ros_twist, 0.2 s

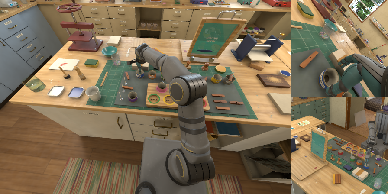R 594 269 84, 0 0 -100, 97 26 0, 69, tips 12 -2 104, 18 80 106, 3 80 105. Base. Head 6 54. Camera 12 167 572, 58 6 -81, 10 -99 0

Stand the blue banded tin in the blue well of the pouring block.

twist: {linear: {x: -0.004, y: 0.000, z: -0.048}, angular: {x: 0.00, y: 0.00, z: 0.00}}
gripper: {position: 0.065}
thumb: {thumb_x: 0.000, thumb_y: 0.022, thumb_z: 0.000}
index: {index_x: 0.000, index_y: -0.011, index_z: 0.000}
middle: {middle_x: 0.000, middle_y: -0.016, middle_z: 0.000}
cmd_vel: {linear: {x: 0.000, y: 0.000}, angular: {z: 0.00}}
head: {pan: 0.00, tilt: 0.00}
